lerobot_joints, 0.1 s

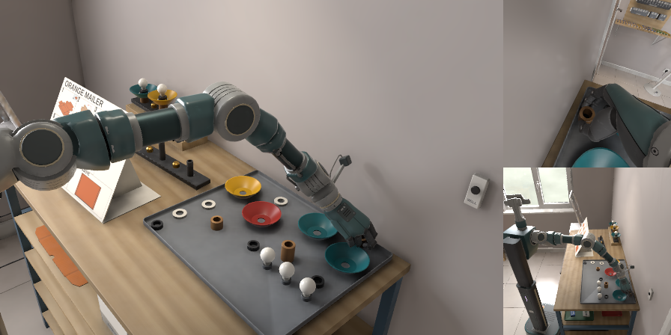R joints -43 97 -47 53 -73 33 -30, 33 -862 25, 12 -42 -90, -97 -26 -1, 24, tips 16 30 123, 24 68 124, 6 70 124, -10 40 64, -21 39 58. Torso joints 788. Base. Camera -663 -176 787, 76 -39 -52, -44 -90 3
{"j1.pos": -43.2, "j2.pos": 97.3, "j3.pos": -47.0, "j4.pos": 52.6, "j5.pos": -73.0, "j6.pos": 33.3, "j7.pos": -30.2, "grip.pos": 25, "thumb_x.pos": 15.6, "thumb_y.pos": 29.7, "thumb_z.pos": 122.6, "index_x.pos": 23.6, "index_y.pos": 67.8, "index_z.pos": 124.2, "middle_x.pos": 6.2, "middle_y.pos": 70.3, "middle_z.pos": 124.0, "ring_x.pos": -9.7, "ring_y.pos": 39.9, "ring_z.pos": 63.7, "little_x.pos": -21.3, "little_y.pos": 39.5, "little_z.pos": 57.6, "t1.pos": 788.4, "forward.pos": 0.0, "left.pos": 0.0, "turn_left.pos": 0.0}

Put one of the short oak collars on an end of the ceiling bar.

{"j1.pos": -43.2, "j2.pos": 97.3, "j3.pos": -47.0, "j4.pos": 52.7, "j5.pos": -73.0, "j6.pos": 33.3, "j7.pos": -30.2, "grip.pos": 25, "thumb_x.pos": 16.1, "thumb_y.pos": 34.8, "thumb_z.pos": 121.7, "index_x.pos": 23.0, "index_y.pos": 66.2, "index_z.pos": 124.3, "middle_x.pos": 6.1, "middle_y.pos": 66.5, "middle_z.pos": 123.6, "ring_x.pos": -9.7, "ring_y.pos": 40.4, "ring_z.pos": 65.0, "little_x.pos": -20.8, "little_y.pos": 39.4, "little_z.pos": 58.5, "t1.pos": 788.4, "forward.pos": 0.0, "left.pos": 0.0, "turn_left.pos": 0.0}
